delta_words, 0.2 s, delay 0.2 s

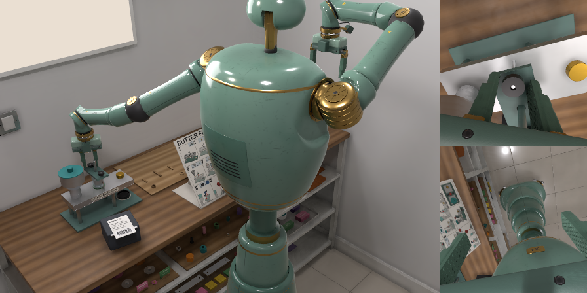R 362 531 1497, 0 100 0, 68 0 -74, 110. L -550 915 1534, 0 100 0, 97 0 24, 34. Base. Camera 1113, -1 48 87, 100 3 0

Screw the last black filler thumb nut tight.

R right 0 L right 0 ccw 56
